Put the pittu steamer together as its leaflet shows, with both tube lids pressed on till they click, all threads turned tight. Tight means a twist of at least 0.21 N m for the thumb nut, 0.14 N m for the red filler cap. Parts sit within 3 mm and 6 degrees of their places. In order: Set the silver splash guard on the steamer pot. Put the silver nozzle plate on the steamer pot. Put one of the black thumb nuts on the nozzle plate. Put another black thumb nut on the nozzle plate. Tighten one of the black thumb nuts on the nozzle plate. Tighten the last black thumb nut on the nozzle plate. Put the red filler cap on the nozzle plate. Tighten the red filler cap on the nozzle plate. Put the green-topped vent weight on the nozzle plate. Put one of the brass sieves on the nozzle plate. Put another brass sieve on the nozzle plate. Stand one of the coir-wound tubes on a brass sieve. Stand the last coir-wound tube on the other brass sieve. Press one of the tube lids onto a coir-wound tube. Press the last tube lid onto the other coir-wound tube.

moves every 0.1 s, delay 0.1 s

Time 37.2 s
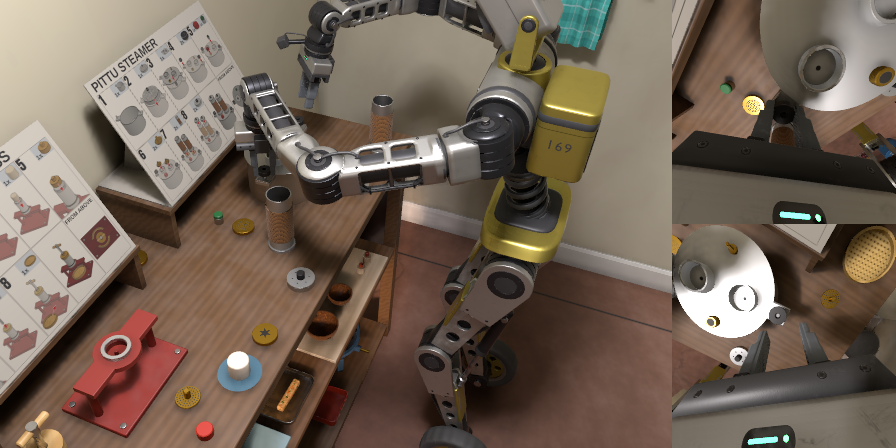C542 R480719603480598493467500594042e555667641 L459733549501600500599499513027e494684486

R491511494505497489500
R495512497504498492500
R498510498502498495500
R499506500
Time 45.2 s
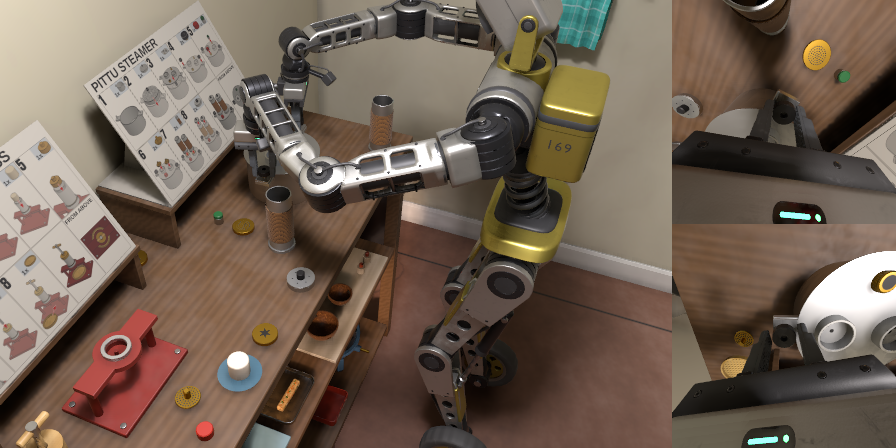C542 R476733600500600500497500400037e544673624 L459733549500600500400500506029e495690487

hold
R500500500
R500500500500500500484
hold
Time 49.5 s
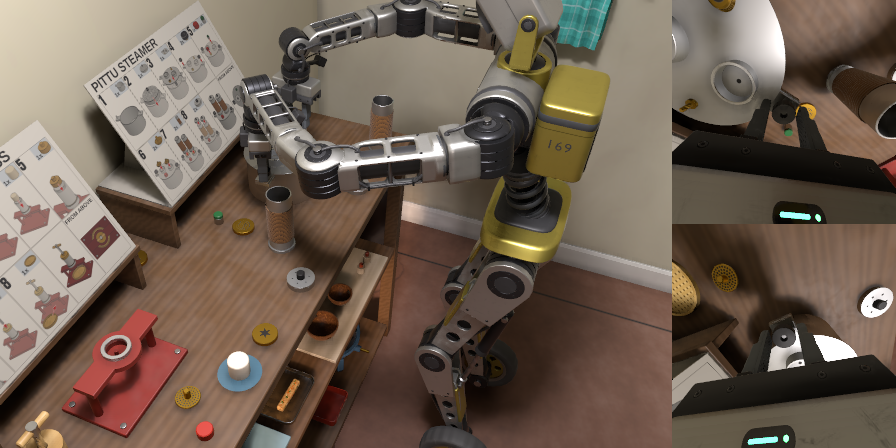C542 R476733600500600500591500459037e544672624 L459733549500600500514500401037e493680485

R500500500500447500500 L500499500501445500500
R500500500500447500500 L500500500500445500500
R500500500500446500500 L500500500500445500500
R500500501500446500500 L500500500500445500500
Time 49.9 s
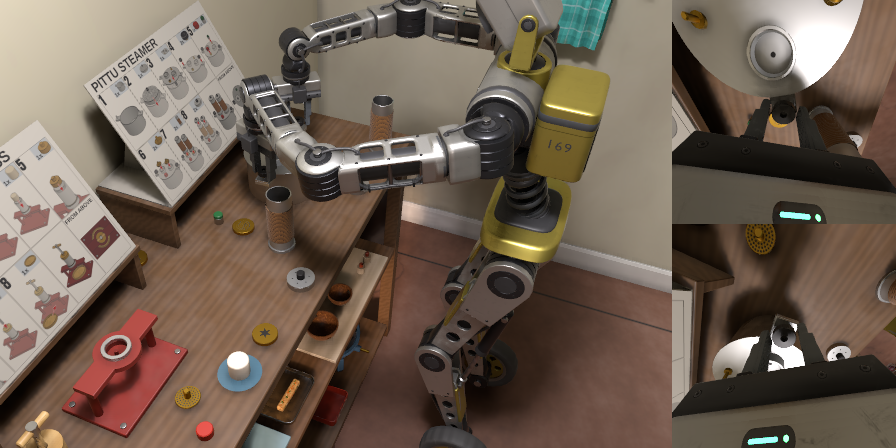C542 R476733600500600500594500535037e544672624 L459733548500600500581500442037e494681485

R500500501500447500500 L500500499500445500500
R500500500500447500500 L500500500500445500500e501507501
R500500500500447500500 L500500500500445500500
R500500500500446500500 L500500500500445500500
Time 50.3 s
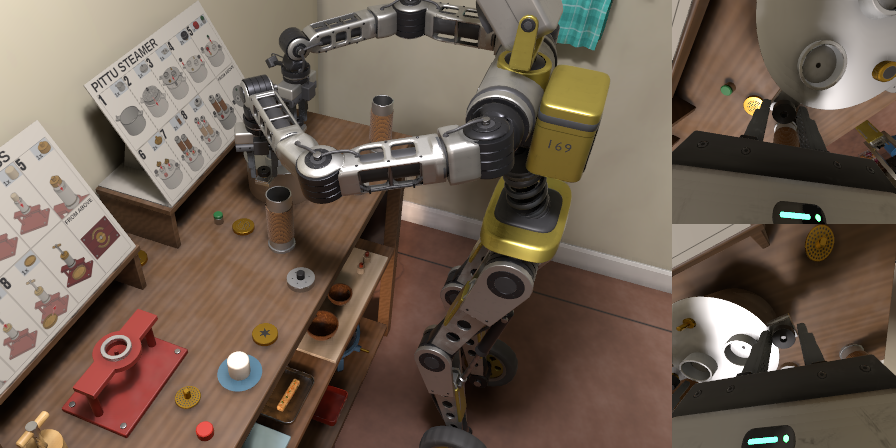C542 R476733600500600500541500591037e544672624 L459733548500600500598500519037e494683485

R500499500500446500500 L500500500500445500500
R500500499500447499500 L500500500500445500500
R500500500500447499500 L500500500500445500500
R500500500500446500500 L500500500500445500500
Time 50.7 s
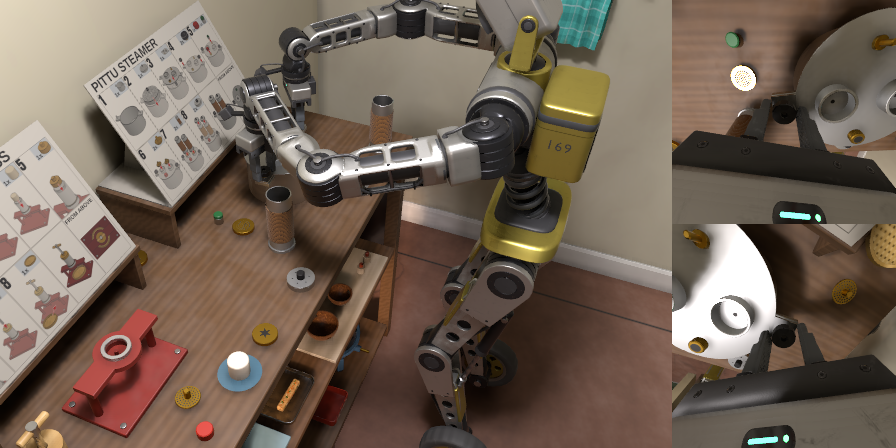C542 R476733600501600500464500593037e544673624 L459733549500600500554500584037e494685486

R500500500500446500500 L500500500500445500500
R500500500500447500500 L500500500500445500500
R500500500499447500500 L500500500500446499500
R500501500499446499500 L500500501500446499500
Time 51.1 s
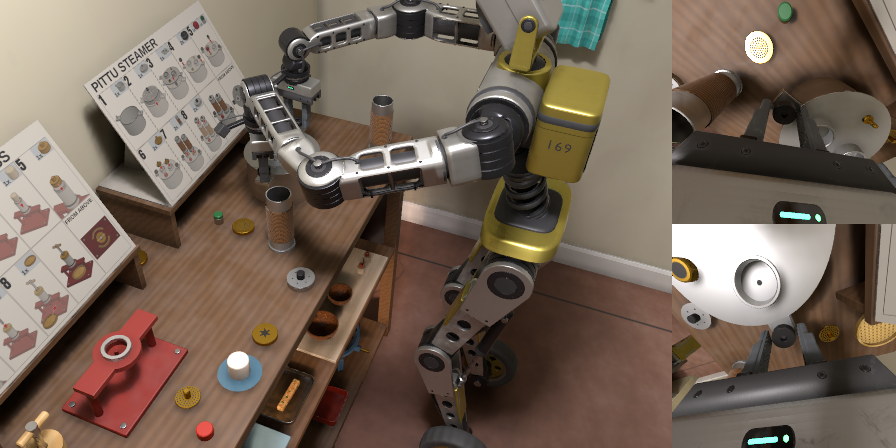C542 R476733600500600501408500540037e544673624 L459733548500600500476500597037e494687486

R500501500500446499500 L500500501500445500500
R500500500500447500500 L500501500500445500500
R500500500500447500500 L500500499500447500500
R500500500500447500500 L500500500500458500500
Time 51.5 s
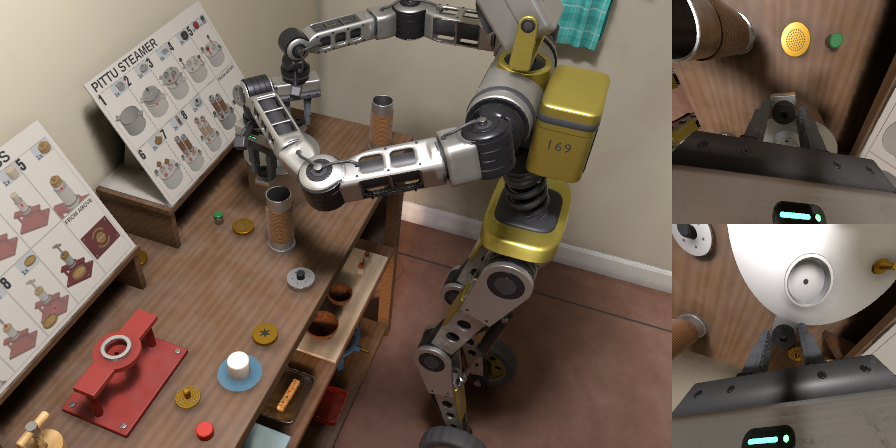C542 R476733600501600500407501463037e544673624 L459733549500600500413500550037e495689487

R500500500500446500500 L500500500500471500484
R500500500500446500500 L500500500500485500500
R500500500500449499500
R500500500500459499500
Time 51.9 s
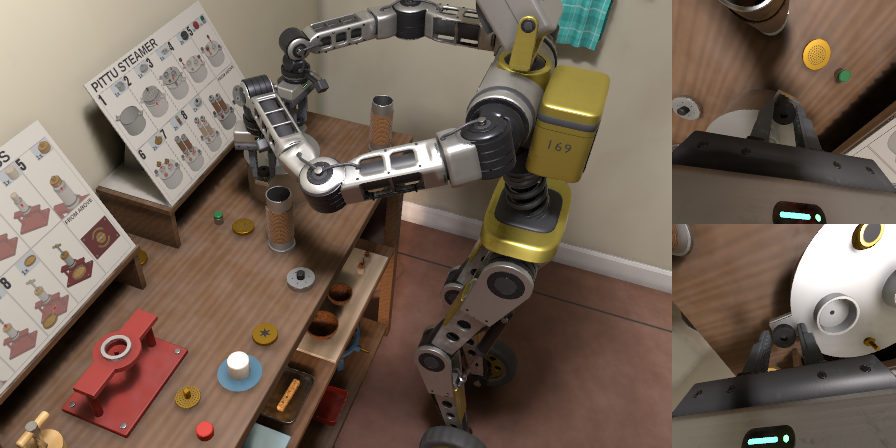C542 R476733600500600500461500408037e544673624 L459733549500600500400500506028e495690487

R500500500500472500500
R500500500500486500500
hold
hold
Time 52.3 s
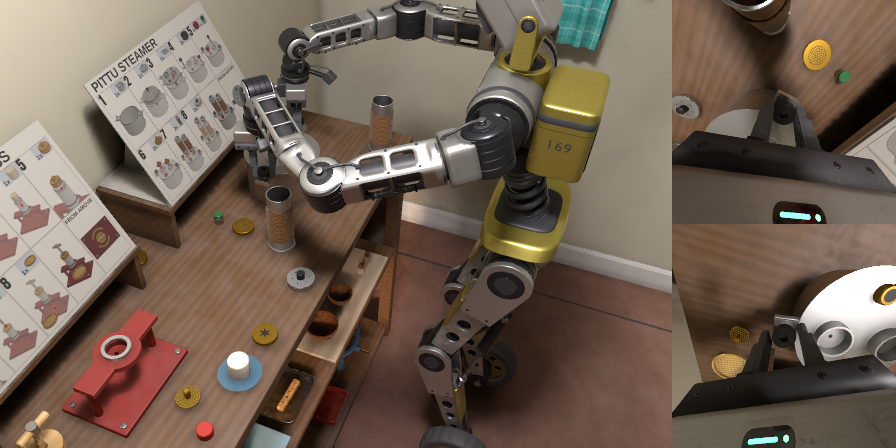C542 R476733600501600501504500400037e544673624 L459733549500600500400500506028e495690487

R500500500500500500484
hold
hold
hold
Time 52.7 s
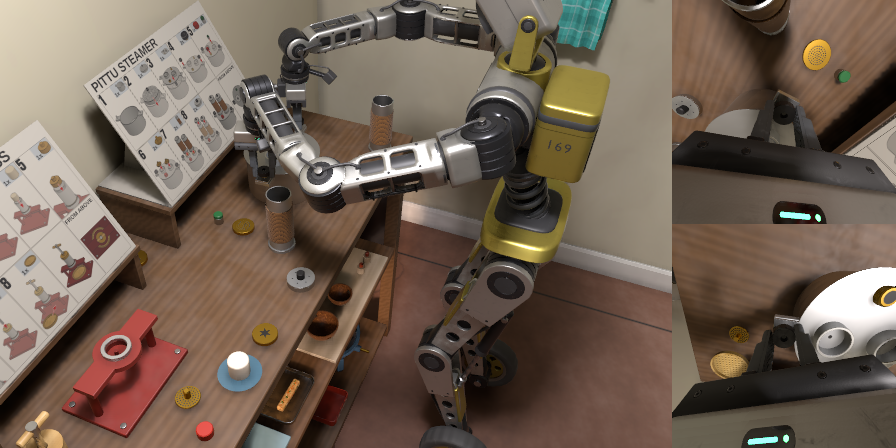C542 R476733600501600500505500400029e543673624 L459733549500600500400500506028e495690487

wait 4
R501500500
hold
hold
R501500500500513500500 L500500500500513500500
R501500500500528500500 L500500500500528500500
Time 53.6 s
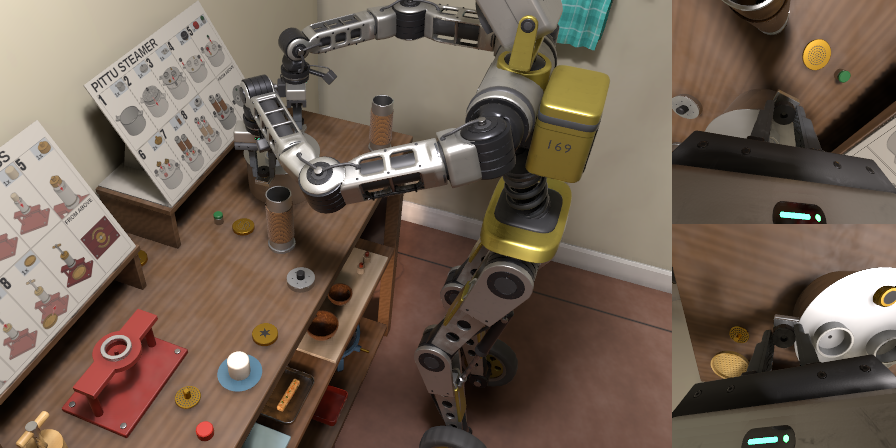C542 R476733600501600500503500400029e544673624 L459733549500600500400500508028e495690487

R501500500500541500500 L500500500500542500500
R500500500500548501500 L500500500500550500500
R500500500500552501500 L500500499500554500500
R500500500500554500500 L501500499500555500500
